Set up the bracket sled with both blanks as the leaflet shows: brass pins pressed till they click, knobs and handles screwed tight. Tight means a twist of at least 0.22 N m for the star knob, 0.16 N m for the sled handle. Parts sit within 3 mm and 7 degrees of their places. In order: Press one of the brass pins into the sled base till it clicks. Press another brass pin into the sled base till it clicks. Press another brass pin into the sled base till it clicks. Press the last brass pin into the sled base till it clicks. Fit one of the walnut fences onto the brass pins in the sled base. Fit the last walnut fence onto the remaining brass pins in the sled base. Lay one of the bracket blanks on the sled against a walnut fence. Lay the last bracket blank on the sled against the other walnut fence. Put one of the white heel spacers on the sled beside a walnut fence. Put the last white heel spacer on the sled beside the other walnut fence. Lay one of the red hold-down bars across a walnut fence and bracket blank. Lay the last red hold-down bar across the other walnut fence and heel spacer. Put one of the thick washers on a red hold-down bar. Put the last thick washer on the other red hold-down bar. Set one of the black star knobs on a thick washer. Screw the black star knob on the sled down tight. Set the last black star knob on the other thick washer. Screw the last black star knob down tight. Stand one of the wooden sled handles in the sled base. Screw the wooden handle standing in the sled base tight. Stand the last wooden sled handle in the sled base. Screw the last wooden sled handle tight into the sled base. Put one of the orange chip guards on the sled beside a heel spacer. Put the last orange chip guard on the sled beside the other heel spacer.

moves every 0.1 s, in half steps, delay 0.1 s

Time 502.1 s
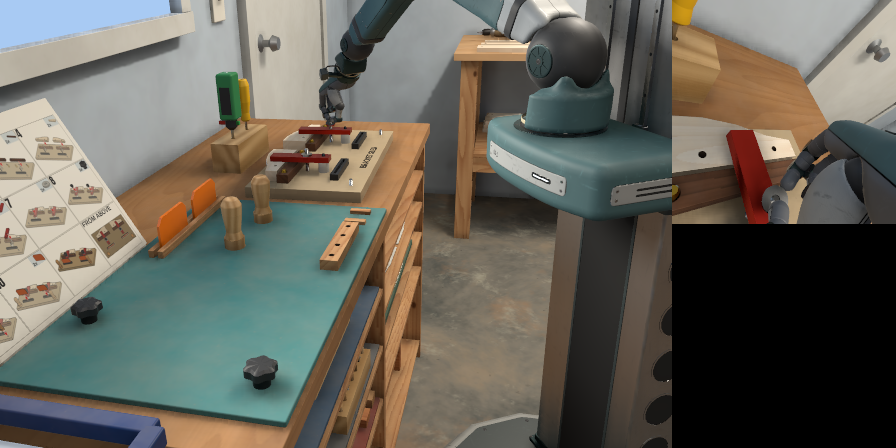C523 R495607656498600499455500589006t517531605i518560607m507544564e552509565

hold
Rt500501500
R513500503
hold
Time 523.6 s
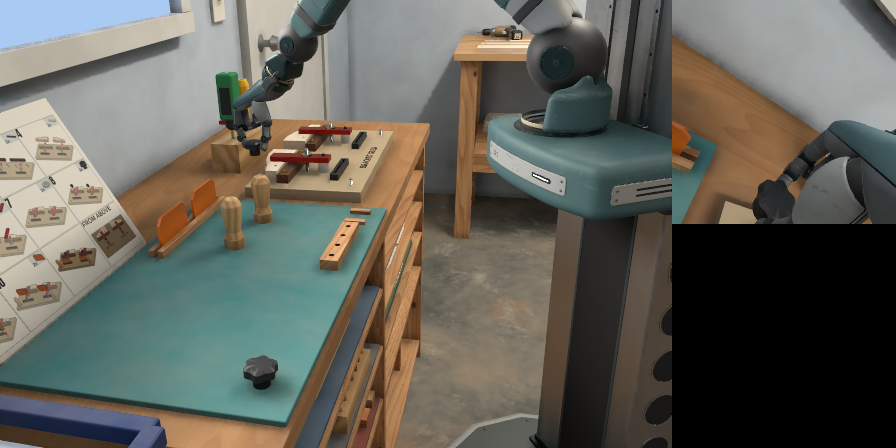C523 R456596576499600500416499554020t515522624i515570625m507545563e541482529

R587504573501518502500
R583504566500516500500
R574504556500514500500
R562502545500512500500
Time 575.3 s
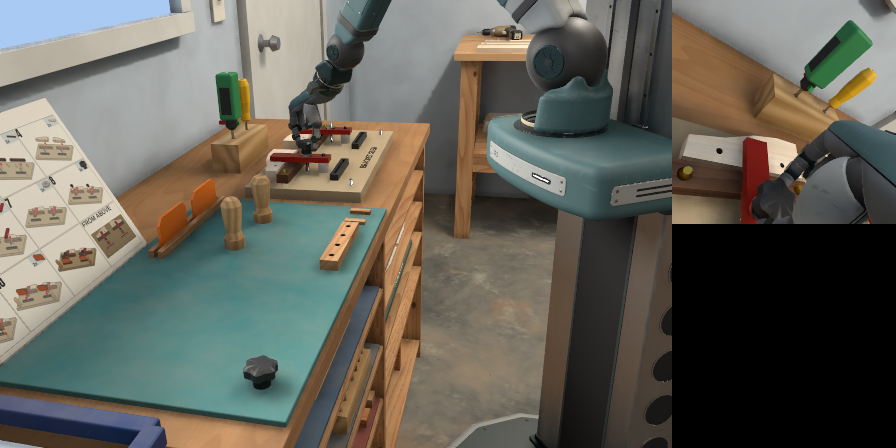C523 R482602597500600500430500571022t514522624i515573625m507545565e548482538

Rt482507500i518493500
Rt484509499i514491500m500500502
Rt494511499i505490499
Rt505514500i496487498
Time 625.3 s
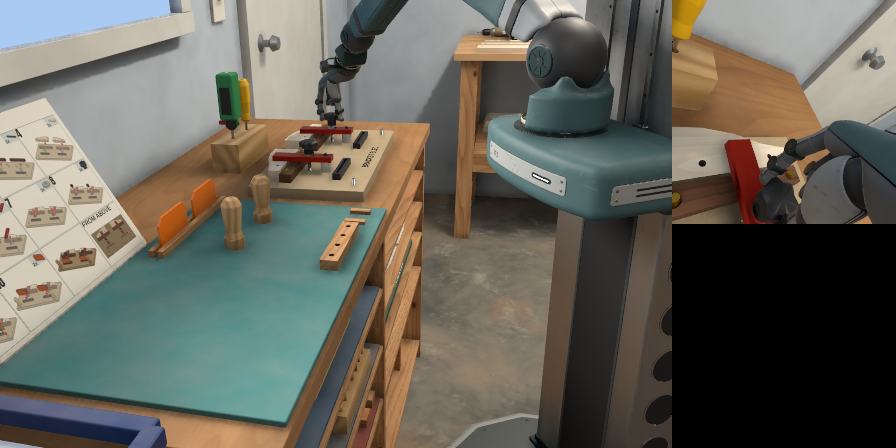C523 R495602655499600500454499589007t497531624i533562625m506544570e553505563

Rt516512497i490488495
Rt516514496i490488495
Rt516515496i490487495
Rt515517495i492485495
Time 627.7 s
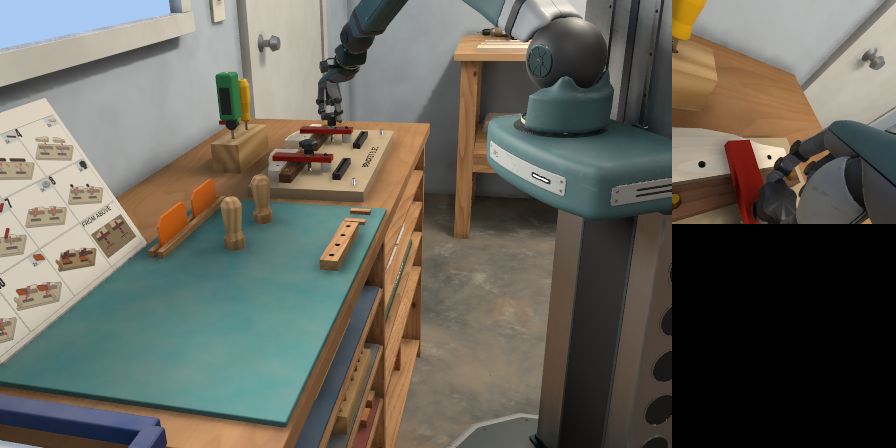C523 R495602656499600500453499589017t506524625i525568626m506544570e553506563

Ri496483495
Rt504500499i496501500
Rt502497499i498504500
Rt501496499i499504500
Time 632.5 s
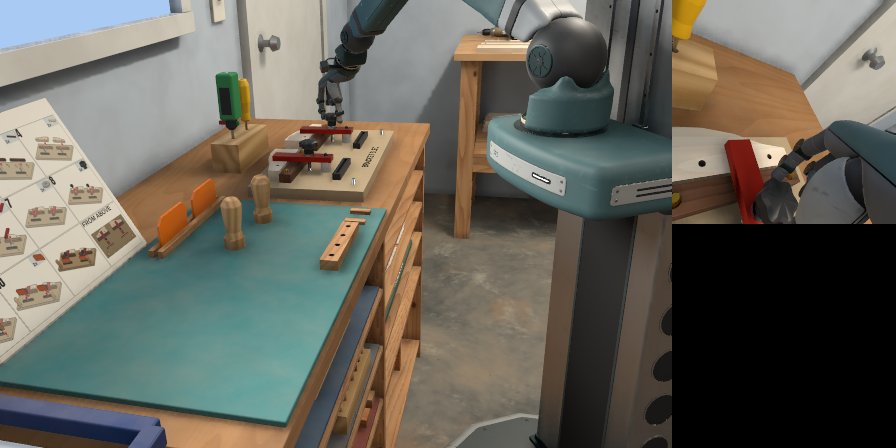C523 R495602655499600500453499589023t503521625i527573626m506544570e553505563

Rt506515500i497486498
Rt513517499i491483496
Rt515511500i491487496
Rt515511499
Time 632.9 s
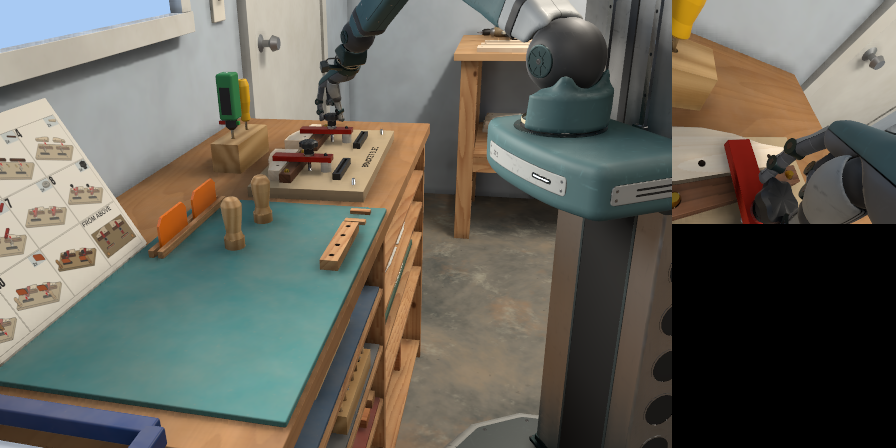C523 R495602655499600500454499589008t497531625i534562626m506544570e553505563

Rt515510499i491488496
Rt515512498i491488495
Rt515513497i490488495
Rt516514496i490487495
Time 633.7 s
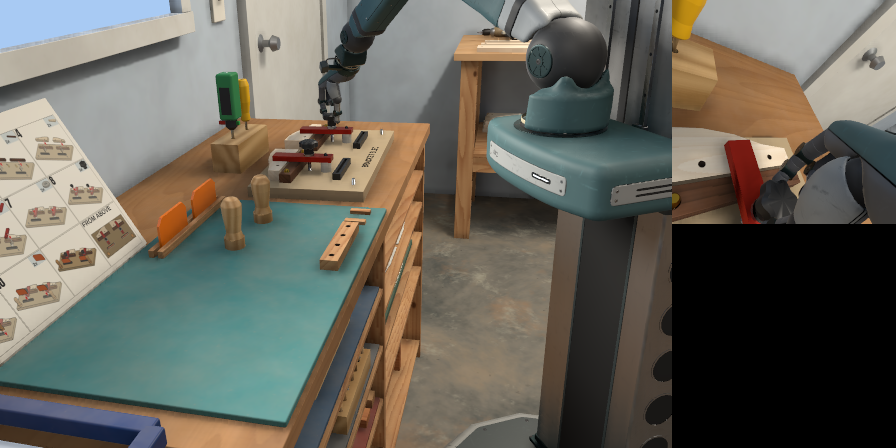C523 R495602656499600500453499588019t512524625i519570626m506544570e553506563

Rt502497499i497503500
Rt500495500i498504500
R513500503t496496500i503503500
Rt488499500i511499500
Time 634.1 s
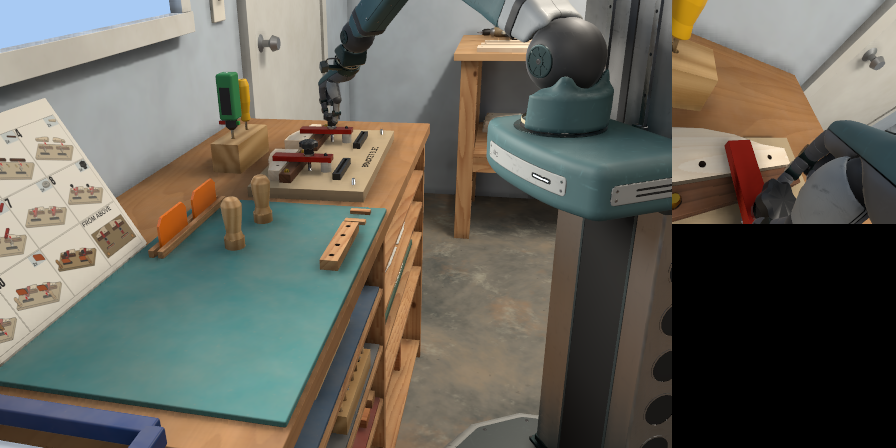C523 R495602655499600500453499588023t517521624i514574626m506544570e553505563

Rt481505500i518494500
Rt480510500i518491500
Rt488511499i510490499
Rt500514500i500488498
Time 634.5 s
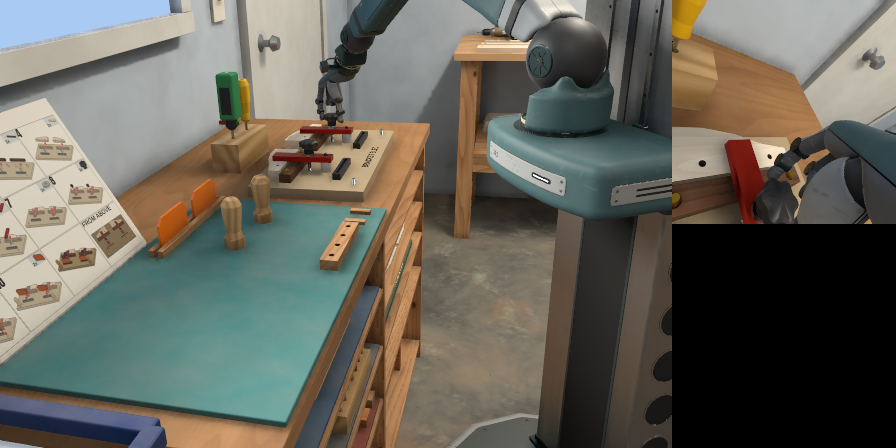C523 R495602655499600500453499589020t499523625i531570626m506544570e553506563

Rt510516499i492484496
Rt514516499i491484496
Rt515511500i492488497
Rt515510499i491488496
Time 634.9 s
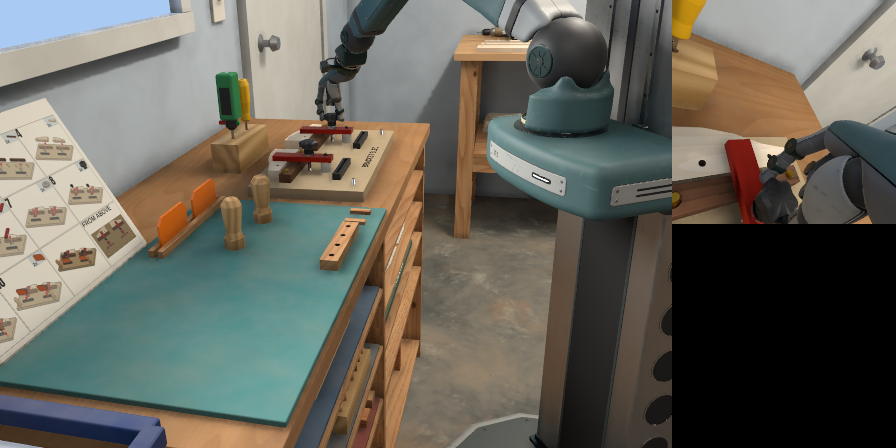C523 R495602655499600500454499589007t496531624i533563625m506544570e553506563

Rt516510498i491488495
Rt516512497i490488495
Rt517513496i491487494
Rt517515496i491486495
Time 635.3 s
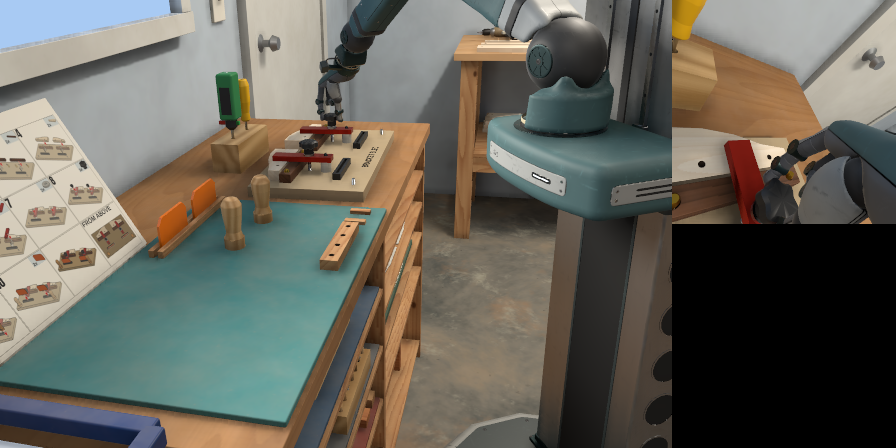C523 R495602656499600500454499589013t501527624i528566626m506544570e553506563

Rt516516495i492485495
Rt514518495
Ri497482496
Rt504498500i497501500
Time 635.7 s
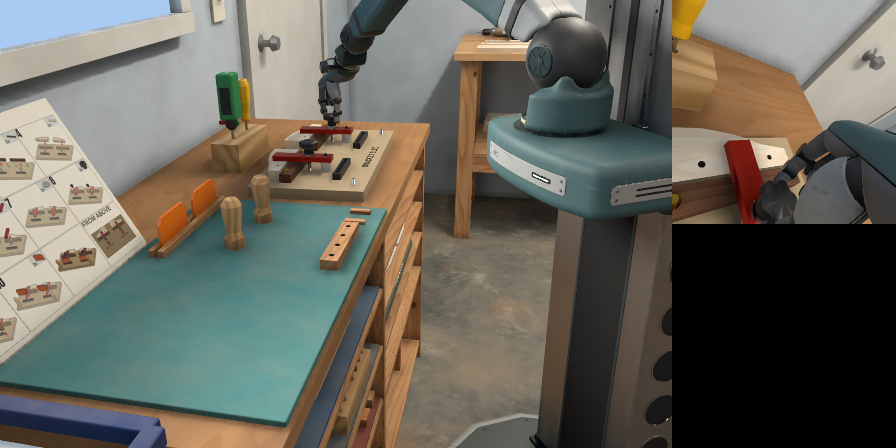C523 R495602656499600500453499589019t513523625i517571626m506544570e553506563

Rt502495500i498504500
Rt499495500i500504500
Rt492498500i508501500
Rt483503500i515497500
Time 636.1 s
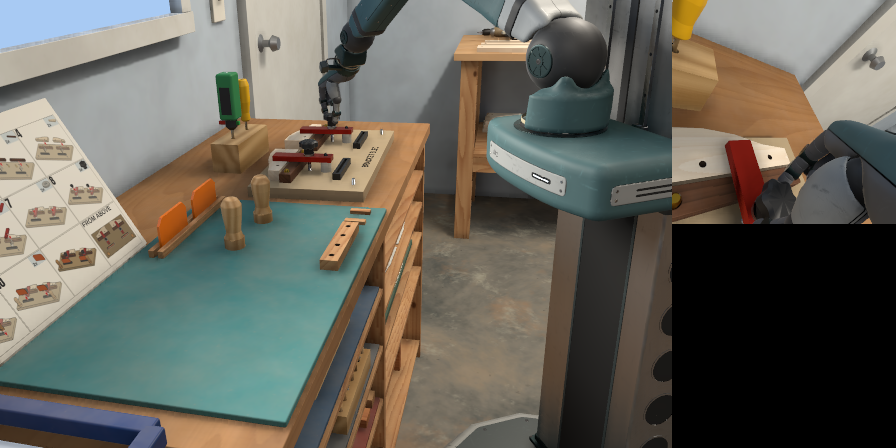C523 R495602655499600500453499588024t517520625i514575626m506544570e553506563

Rt479508499i519492499
Rt485510499i514490499
Rt496512500i505489499
Rt507515500i495486498
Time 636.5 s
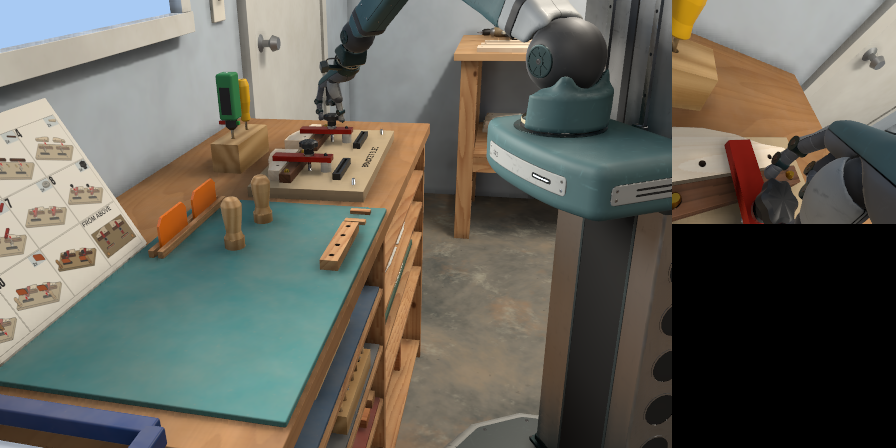C523 R495602655499600500453499589016t496525624i534568626m506544570e553506563

Rt513517499i491483496
Rt515511500i492487497
Ri491488496
Rt515510499
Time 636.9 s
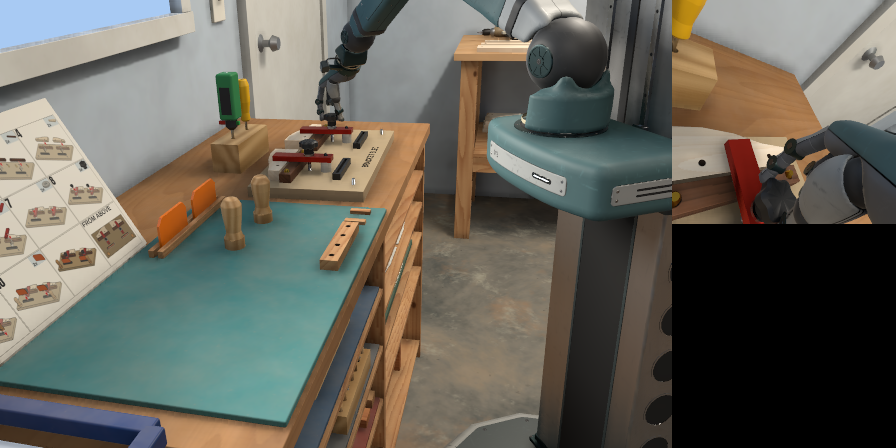C523 R495602655499600500454499589007t498531625i534562626m506544570e553505563

Rt515512497i490488495
Rt516513496i490488495
Rt517514496i490487495
Rt516516495i491486495
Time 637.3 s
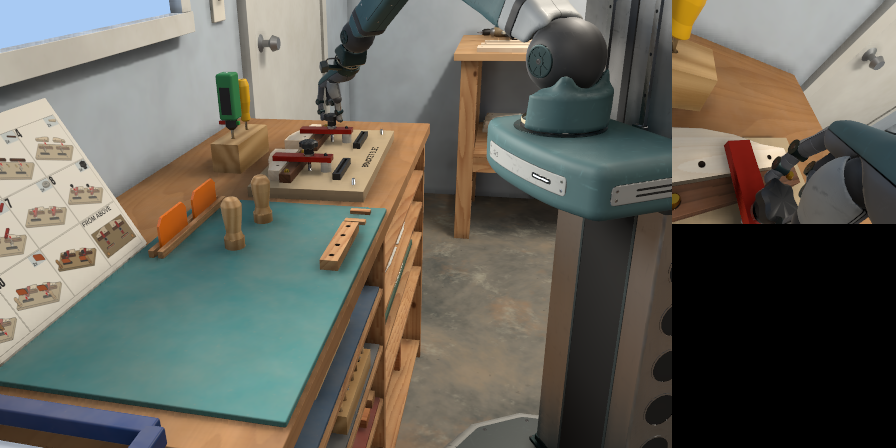C523 R495602656499600500454499589014t503526625i527567626m506544570e553506563

Rt515517495i494484495
Ri496483495
Rt505499500i496500500
Rt503497499i498503500
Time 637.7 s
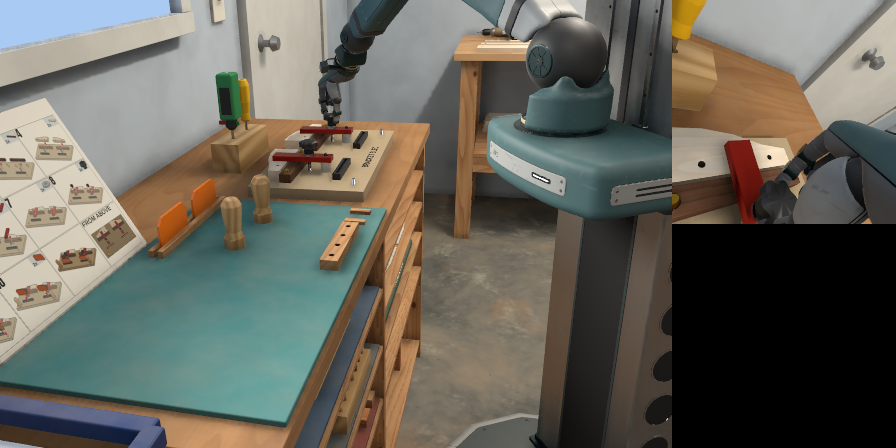C523 R495602656499600500453499588019t514523625i516571626m506544570e553506563

Rt501496500i499504500
Rt495497500i505502500
Rt486500500i513499500
Rt480506500i519493500
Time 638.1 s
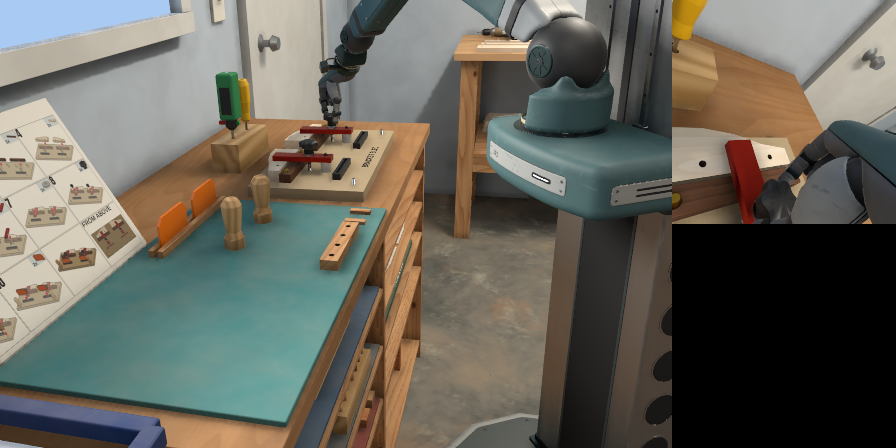C523 R495602655499600500453499588025t516520625i515575626m506544570e553505563

Rt481510499i517491500
Rt491511499i508490499
Rt503514500i498487498
Rt512516499i492484496
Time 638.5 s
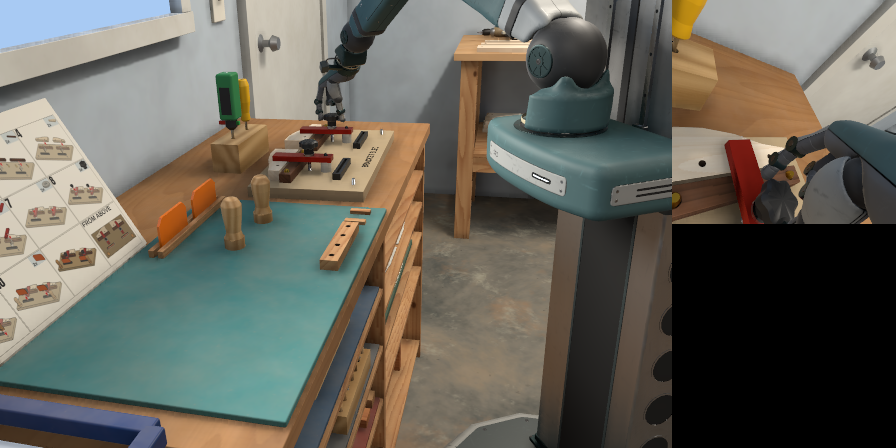C523 R495602655499600500453499589013t495527624i535567626m506544570e553506563

Rt516511500i492487496
hold
Rt515510499i491488496
Rt515511498i491488496
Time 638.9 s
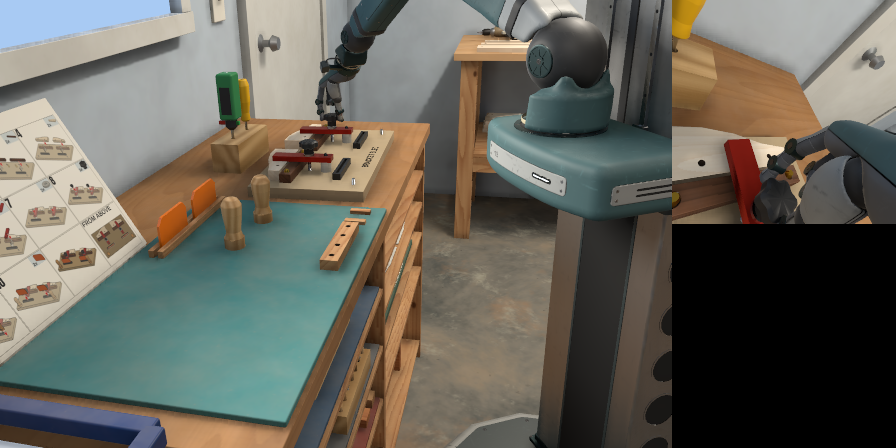C523 R495602655499600500454499589008t498531625i533563625m506544570e553506563

Rt516512497i490488495
Rt516513496i490487495
Rt516515496i490486495
Rt515517495i492485495
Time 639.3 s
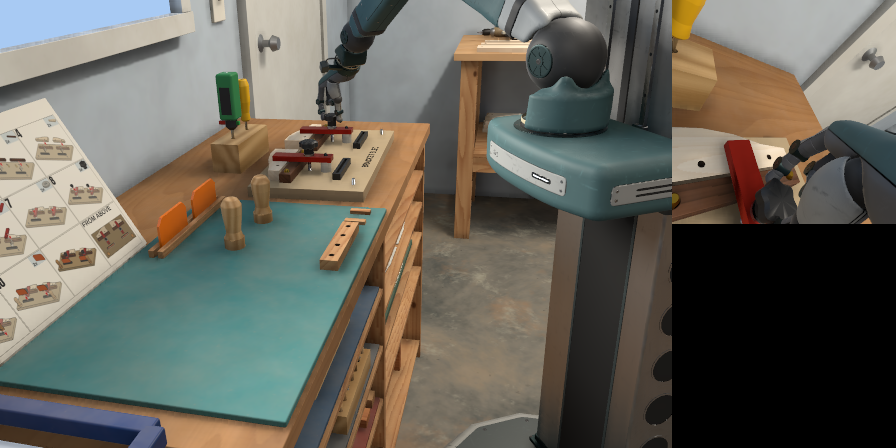C523 R495602656499600500454499589015t505526625i526567626m506544570e553506563

Rt513518495i494483495
Rt506500500i495501500
Rt504498499i498502500
Rt502496499i500504500
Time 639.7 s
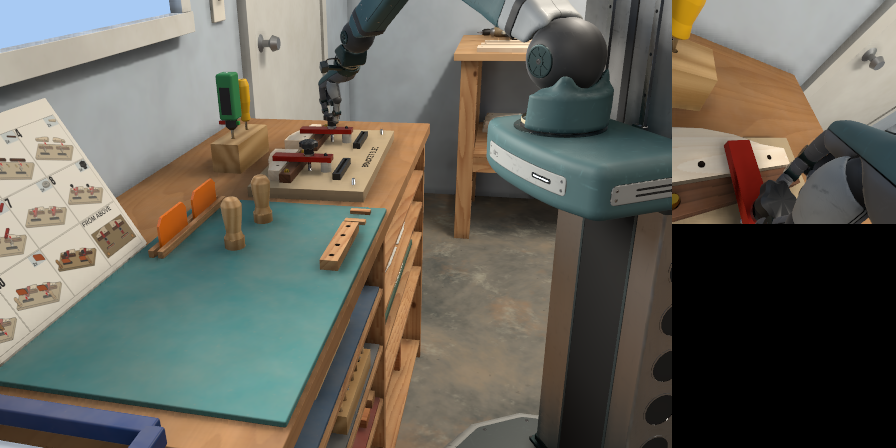C523 R495602656499600500453499589020t515523625i514571626m506544570e553506563

Rt498496499i502503499
Rt490498500i509500500
Rt482504500i517496500
Rt480509500i519491500
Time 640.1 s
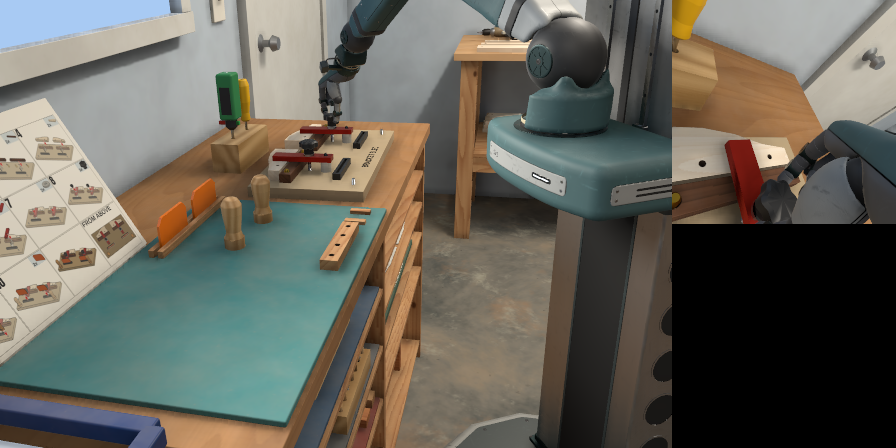C523 R495602655499600500453499589025t514519624i517575626m506544570e553506563

Rt486511500i512490500
Rt498513500i502488499
Rt509516500i493485497
Rt514517499i491484496
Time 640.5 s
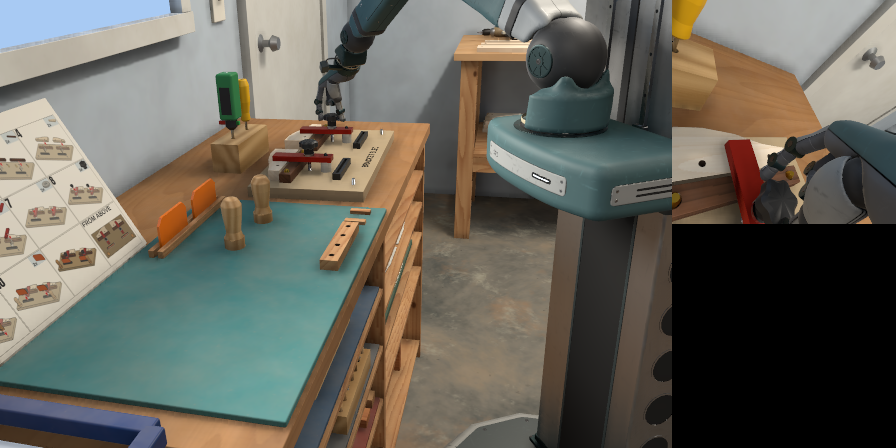C523 R495602655499600500453499589011t495529624i534564626m506544570e553506563

Rt515511500i492488496
Rt515510499i492488496
Rt516510498i491488495
Rt516512497i491488495
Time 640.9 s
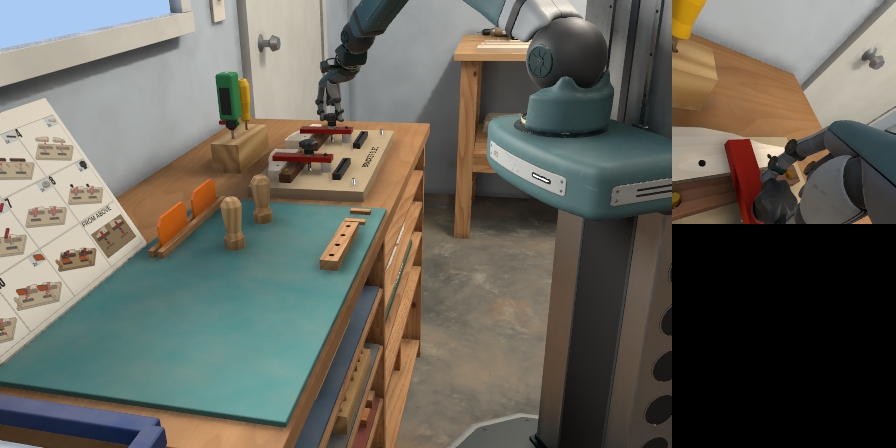C523 R495602655499600500454499589008t498530625i532563626m506544570e553505563

Rt516513497i490488495
Rt516515496i490487495
Rt515516495i491485495
Rt514517494i494484495
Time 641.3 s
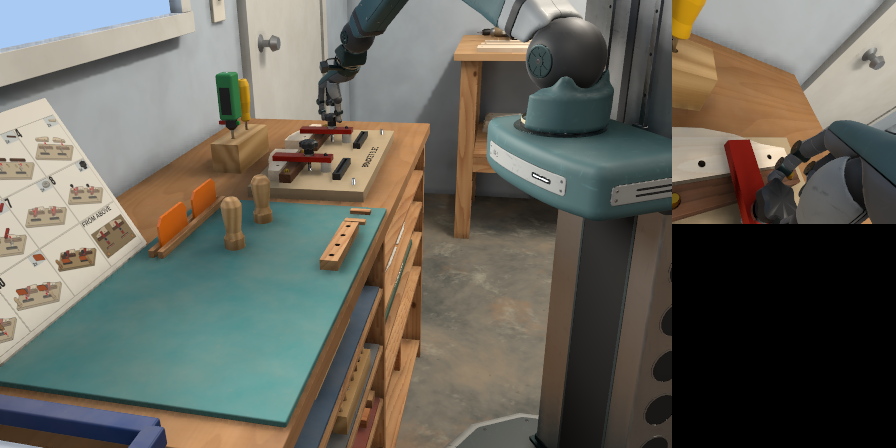C523 R495602656499600500454499589017t506525625i523569626m506544570e553506563

hold
Rt504499500i497501500
Rt502496500i498504500
Rt500495500i499504500
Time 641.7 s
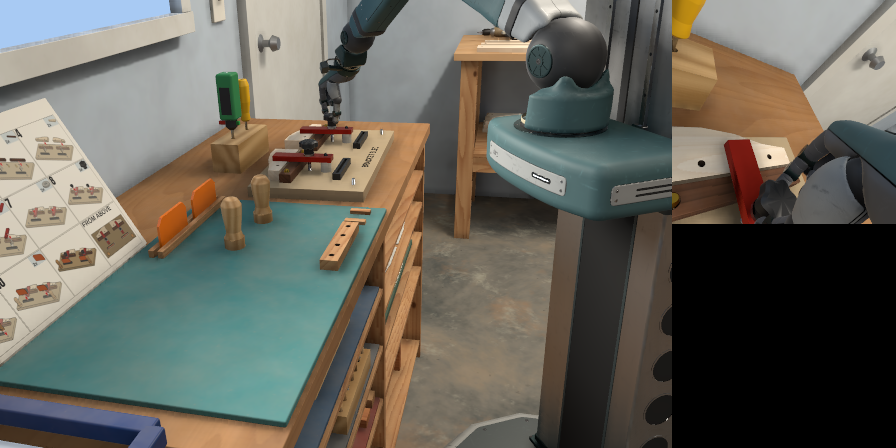C523 R495602656499600500453499589019t516523624i515571626m506544570e553506563

R513500503t494497500i506502500
Rt485501500i514498500
Rt480507500i519493500
Rt483510499i516491500
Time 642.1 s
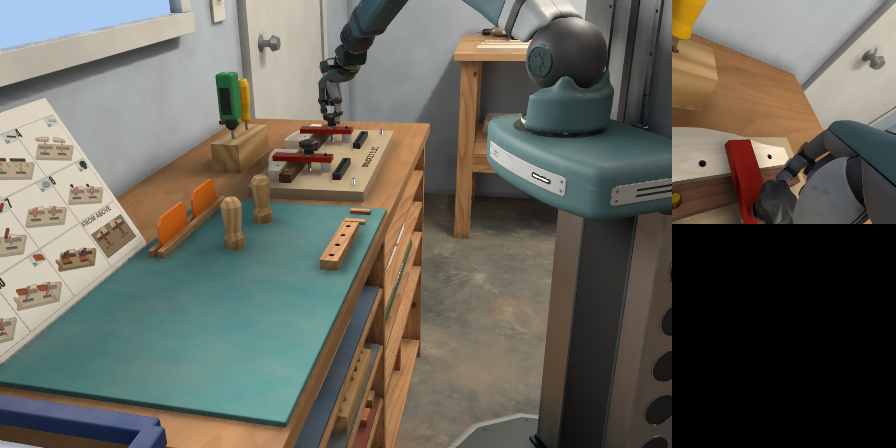C523 R495602655499600500453499589025t510519625i520574626m506544570e553506563

Rt494512499i507489499
Rt505515500i497486498
Rt512517499i491483496
Rt515511500i491487496
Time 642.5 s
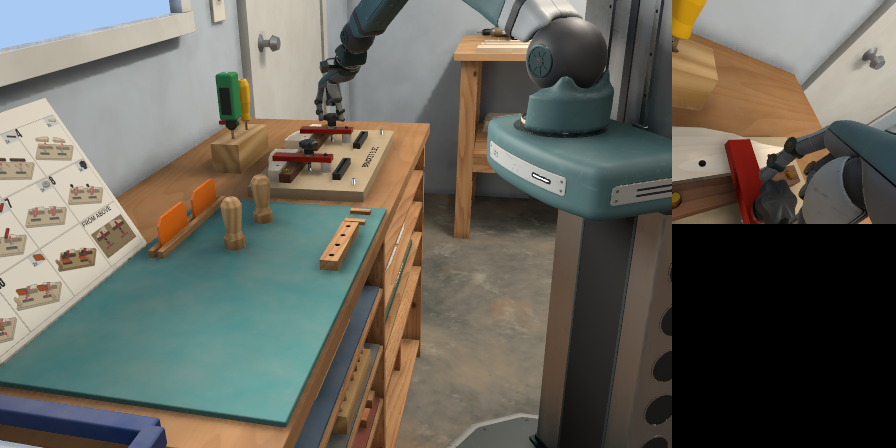C523 R495602655499600500453499589008t496530624i534562625m506544570e553506563

Ri492488496
Rt515510499i491489496
Rt515512498i491489495
Rt516513497i490488495
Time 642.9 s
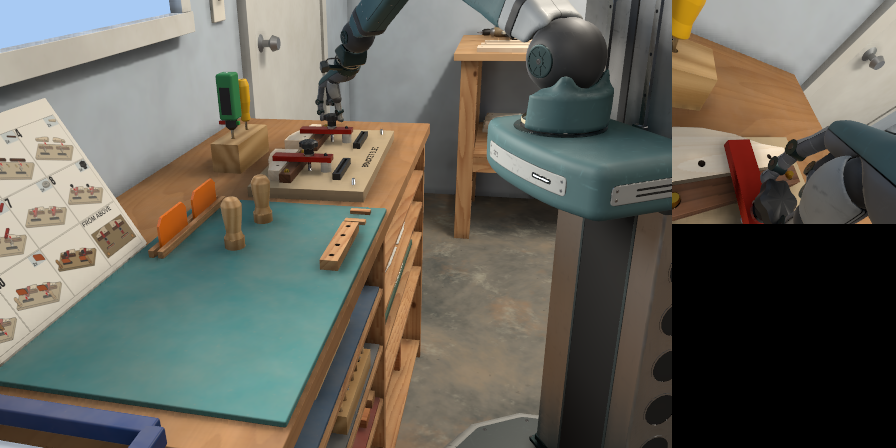C523 R495602656499600500454499589010t499529625i531563626m506544570e553506563

Rt516514496i490487495
Rt516515495i491486495
Rt515517495i493484495
Ri496483495
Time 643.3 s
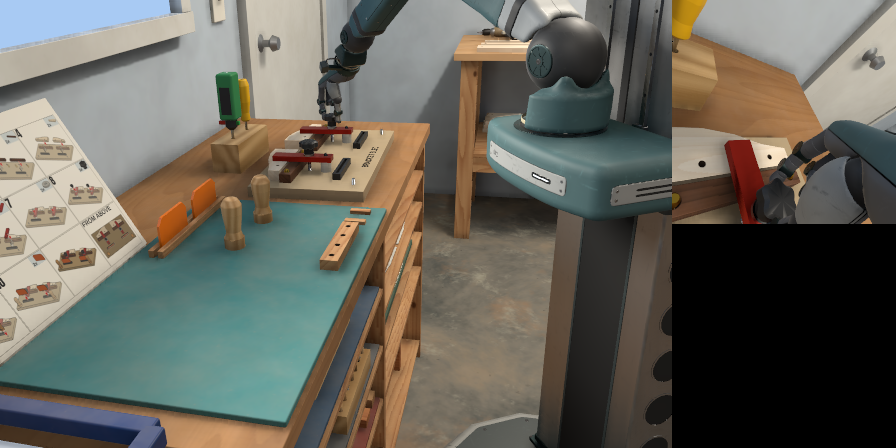C523 R495602656499600500453499588018t509524625i521569626m506544570e553506563

Rt505500500i496500500
Rt502497499i498503500
Rt501495499i499504500
Rt497496499i503503499
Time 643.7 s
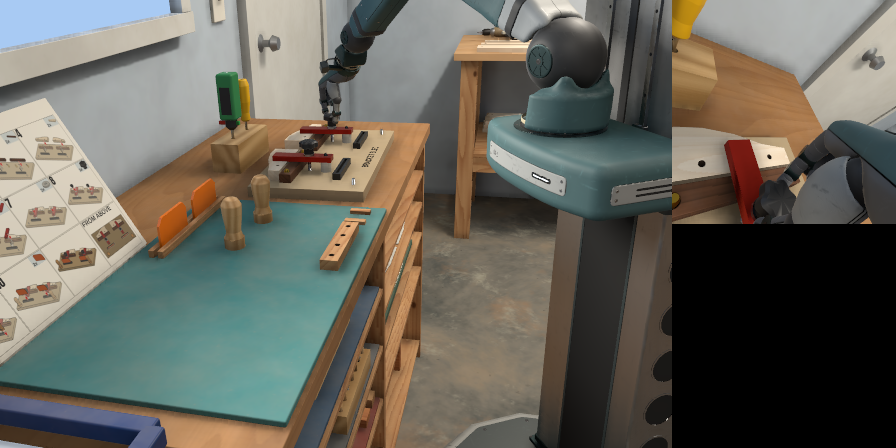C523 R495602656499600500453499588021t516522625i514573626m506544570e553506563

Rt489499500i511500500
Rt481505500i518495500
Rt480510500i518491500
Rt488511500i510490500
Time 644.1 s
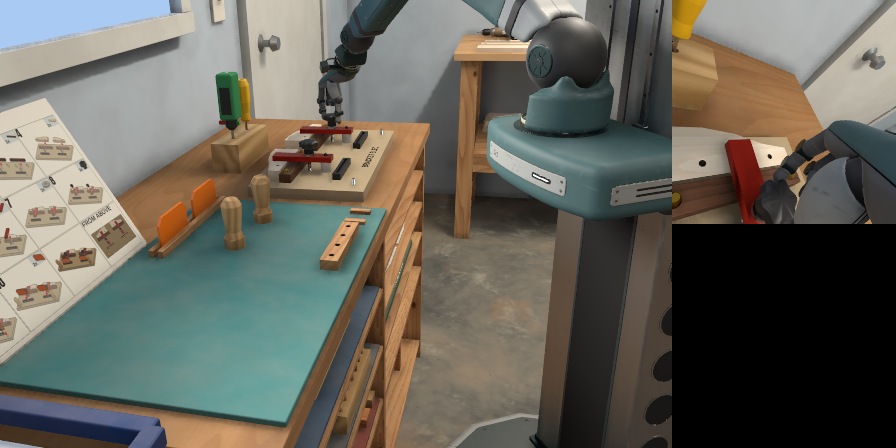C523 R495602655499600500453499589024t507520624i525574626m506544570e553506563

Rt501514500i500487499
Rt510516499i492484496
Rt513517498i490484495
Rt515511500i492488496
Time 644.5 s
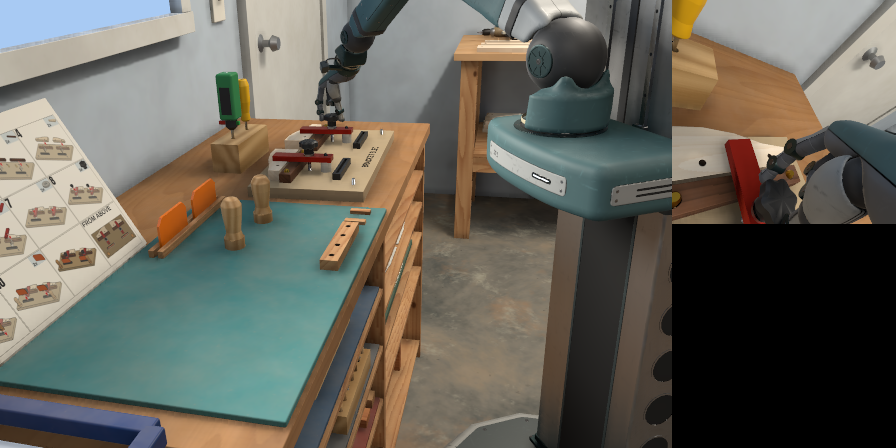C523 R495602655499600500454499589008t496530625i534563626m506544570e553506563

Rt516510499i492489496
Rt517511499i492489496
Rt516512497i490488495
Rt516513496i490487495
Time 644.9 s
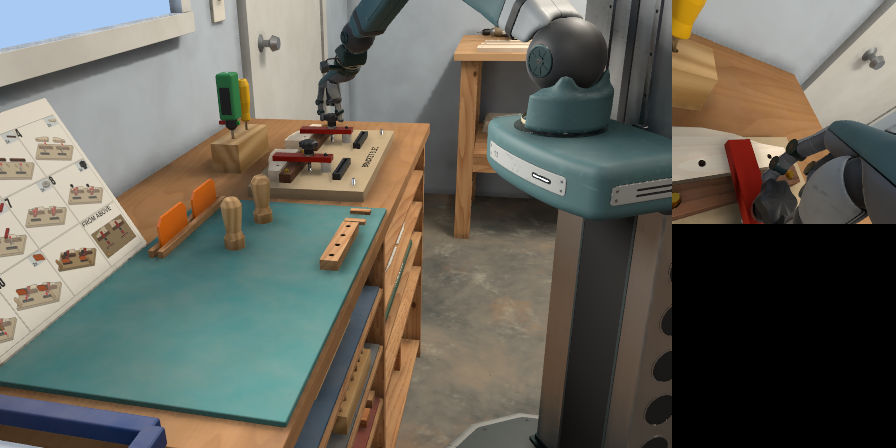C523 R495602656499600500454499589011t500528625i530564626m506544570e553506563

Rt516515495i491486494
R513500503t515517495i492485495
Rt513518495
hold
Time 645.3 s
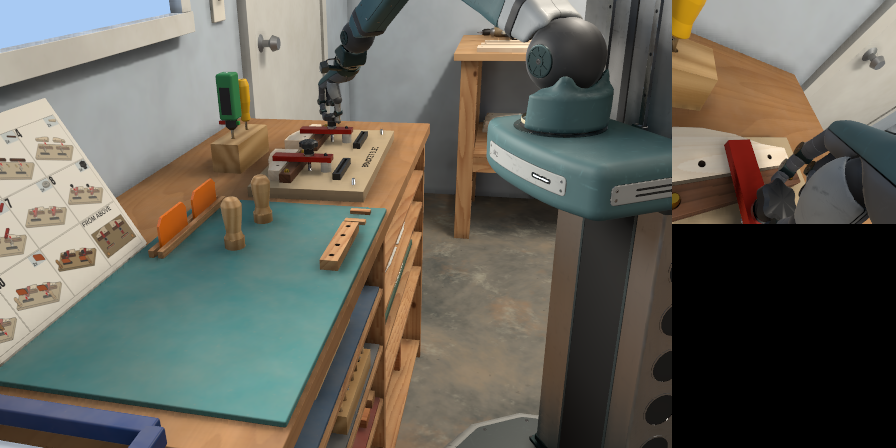C523 R495602656499600500453499589018t509524625i521569626m506544570e553506563

Rt504498499i498502500
Rt502495499i498505500
Rt499495500i500504500
Rt492498500i507502500
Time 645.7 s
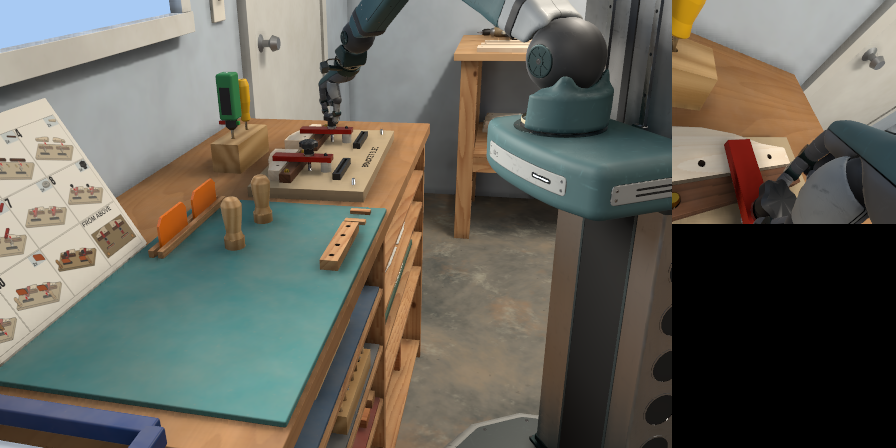C523 R495602656499600500453499588022t517522624i515573626m506544570e553506563

Rt483503500i515497500
Rt480509500i520492500
Rt485510500i514490500
Rt496512500i505489499
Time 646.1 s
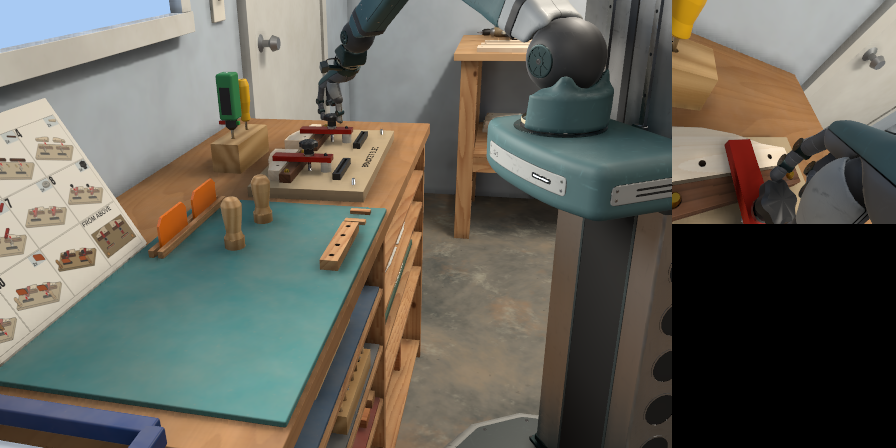C523 R495602655499600500453499589021t502522625i528572626m506544570e553506563

Rt507515499i494485497
Rt513517499i491483496
Rt515511500i492488497
Rt515511499i492488496
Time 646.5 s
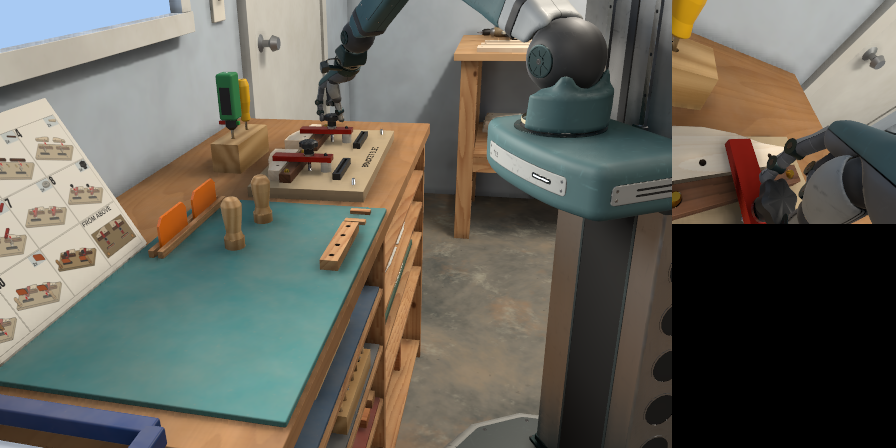C523 R495602655499600500454499589007t497531625i533562625m506544570e553506563

Rt515511498i491489495
Rt515512497i490489495
Rt516513496i490488495
Rt516515496i490487495
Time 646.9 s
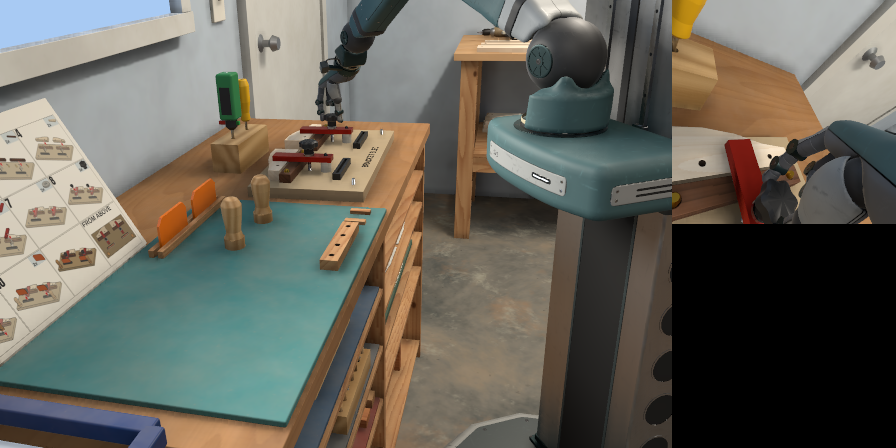C523 R495602656499600500454499589012t501527625i530564626m506544570e553506563

Rt515517495i492486495
Rt513518495i493484495
Rt511519494
Rt504499499i496501500
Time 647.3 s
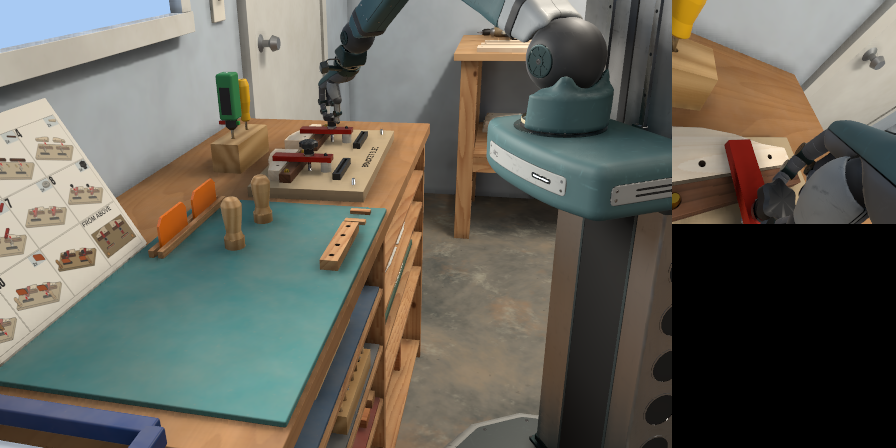C523 R495602656499600500453499589019t513524625i518570626m506544570e553506563

Rt502496499i499504500
Rt500496500i499504500
R513500503t495497500i505503500
Rt487501500i513499500
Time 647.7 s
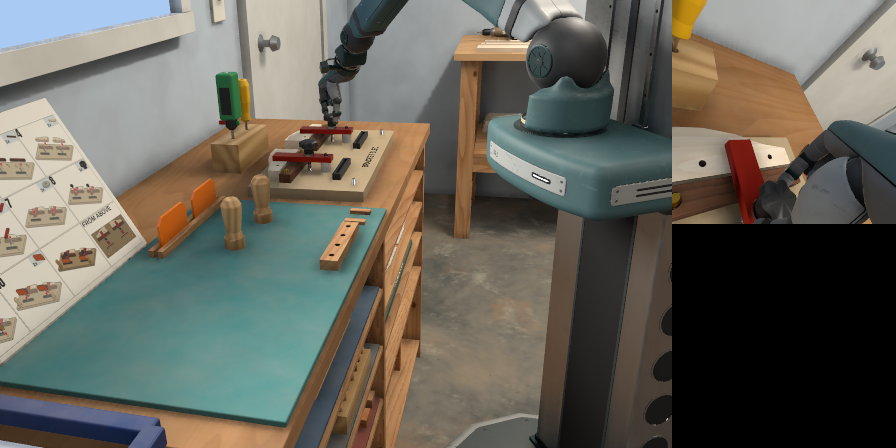C523 R495602655499600500453499588024t517521624i514574626m506544570e553506563

Rt480506500i519494500
Rt481510500i517491500
Rt491511500i508490500
Rt503514500i498487498
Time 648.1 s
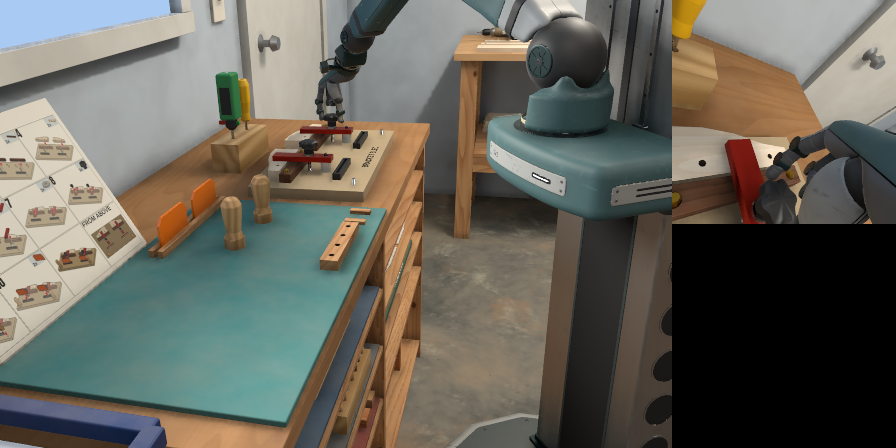C523 R495602655499600500453499589019t498524625i532570626m506544570e553506563

Rt512517499i491483496
Rt516512500
Ri492488496
Rt515511499i492488496
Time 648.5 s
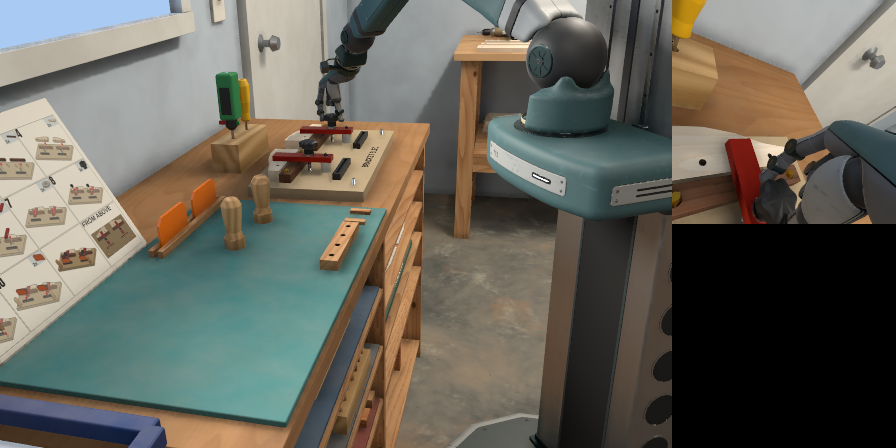C523 R495602655499600500454499589008t497531625i533562626m506544570e553506563

Rt515512498i491488495
Rt515513497i490488495
Rt516514496i489488495
Rt516515495i490486495
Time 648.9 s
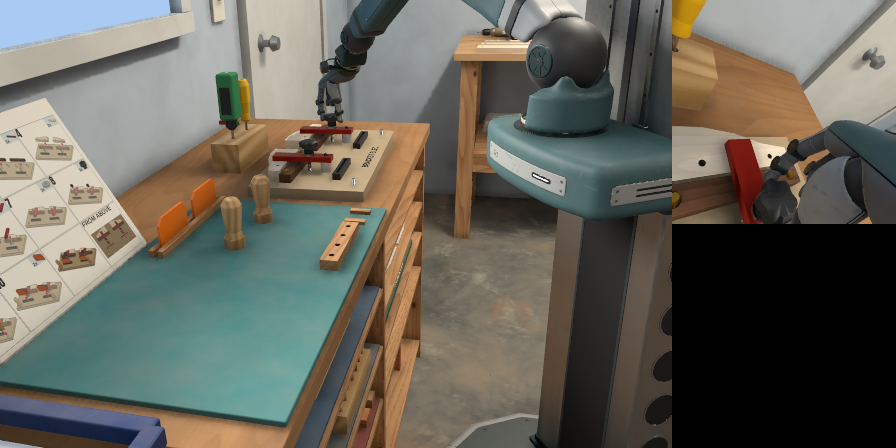C523 R495602656499600500453499589013t502527625i529566626m506544570e553506563

Rt515517495i492484495
Rt512518494
Rt505500499i496500500
Rt503498499i498503500
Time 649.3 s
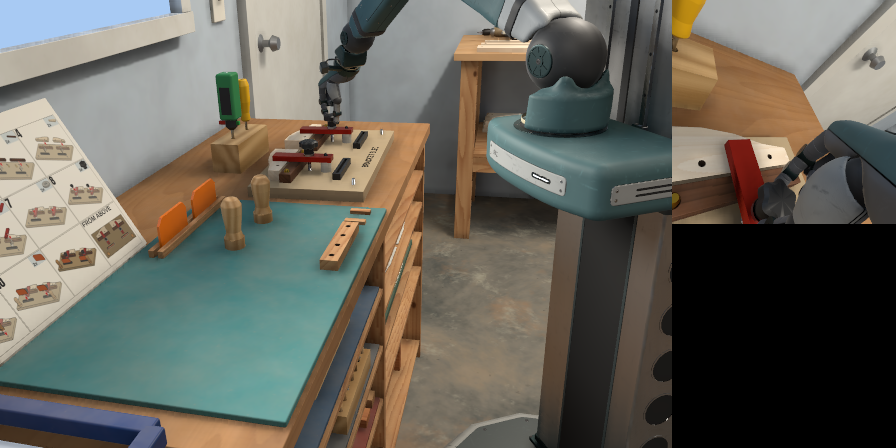C523 R495602656499600500453499589019t513523625i517570626m506544570e553506563

Rt502496500i499505500
Rt499497500i502503500
Rt490499500i509500500
Rt482504500i517495500
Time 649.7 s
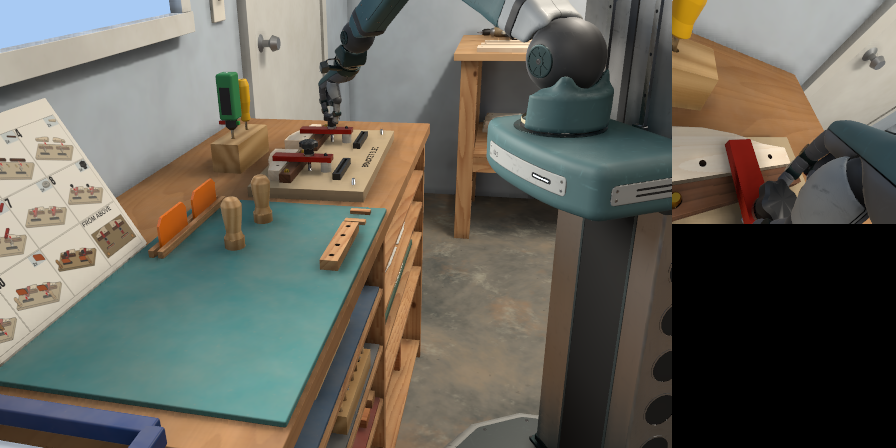C523 R495602655499600500453499589025t517520624i515575626m506544570e553506563

Rt479509500i519491500
Rt486510499i512491499
Rt498513500i502489499
Rt509515500i493485497
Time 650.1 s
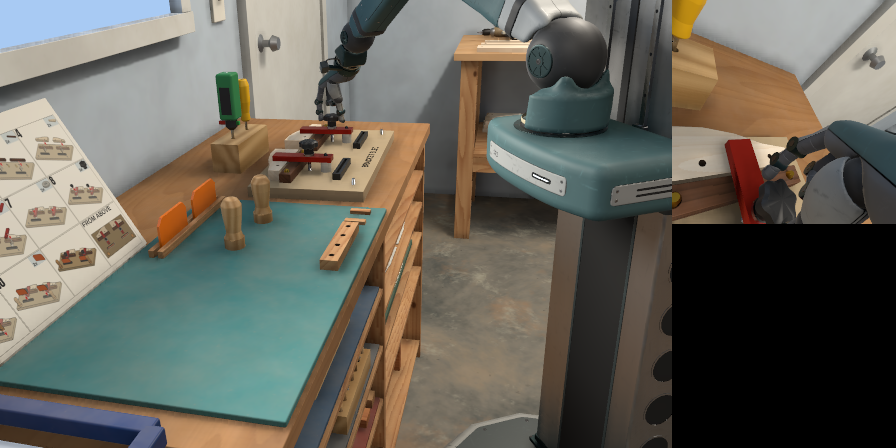C523 R495602655499600500453499589015t495526624i534567626m506544570e553506563

Rt513517499i490483496
Rt515511500i492488496
Rt515510499i492488496
Rt516510498i491488495
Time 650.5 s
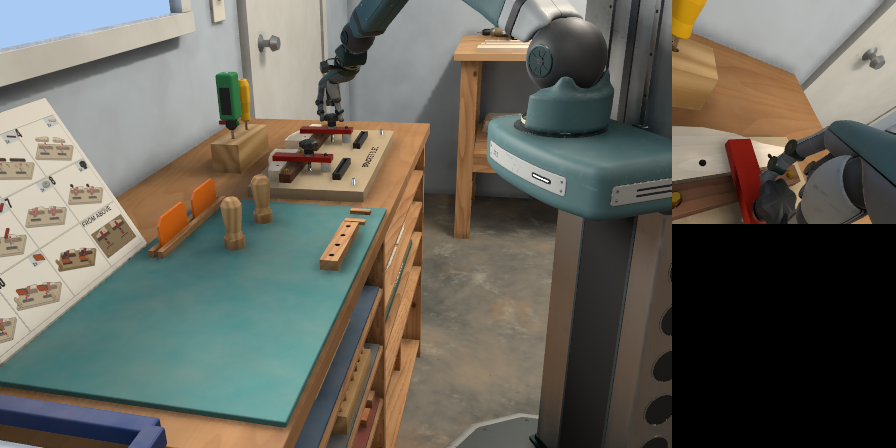C523 R495602655499600500454499589008t497531625i532563626m506544570e553506563

Rt516512497i491488495
Rt516513496i490488494
Rt516515496i490487495
Rt515516495i491485495
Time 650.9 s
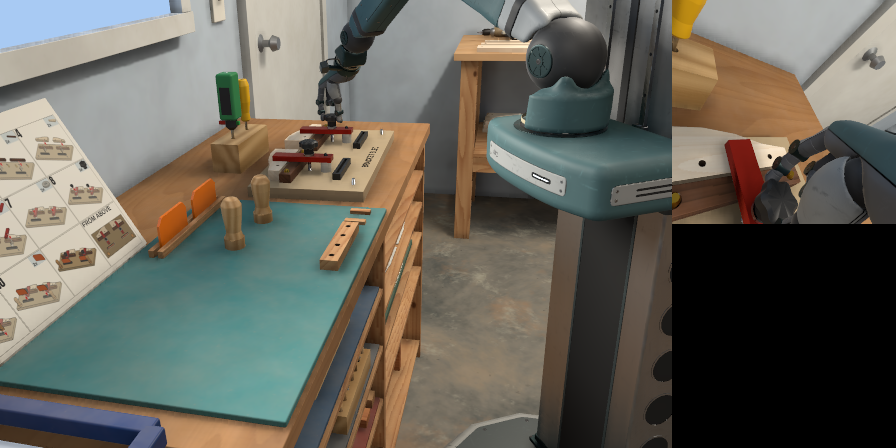C523 R495602656499600500453499589015t504526625i527567626m506544570e553506563

Rt514518495
Ri498483496
Rt504499500i498501500
Rt502496500i498504500
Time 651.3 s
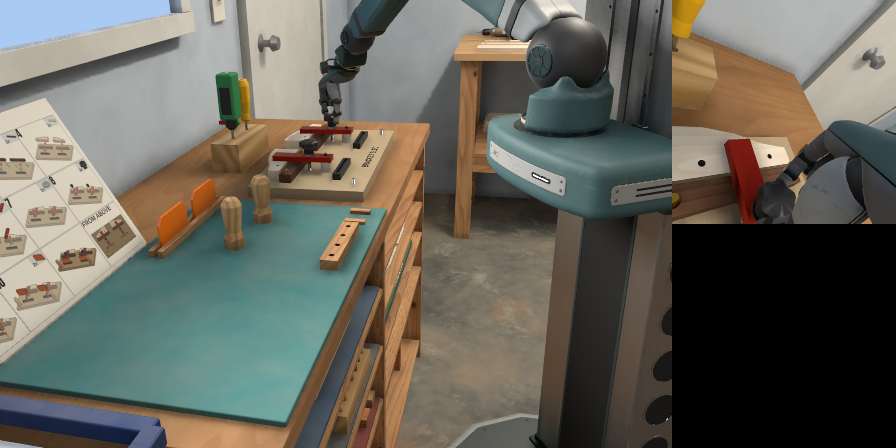C523 R495602656499600500453499589019t515523625i516571626m506544570e553506564

Rt500495500i499504500
Rt494497500i506502500
Rt485501500i514498500
Rt480507500i519493500
